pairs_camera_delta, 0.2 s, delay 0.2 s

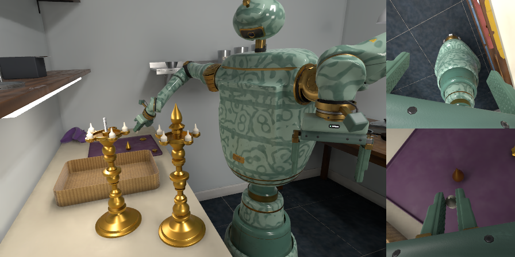R -314 3 1331, -60 60 53, 48 -27 84, 16. L 282 91 507, 4 96 29, -93 -7 35, 110. Base. Camera 523, -3 -96 -28

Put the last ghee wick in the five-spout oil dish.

R: position x=+0 y=-3 z=-110 rotation rx=-0.6 ry=-10.2 rz=-2.9 grip=-3 | L: position x=+0 y=+0 z=+0 rotation rx=+0.0 ry=+0.0 rz=+0.0
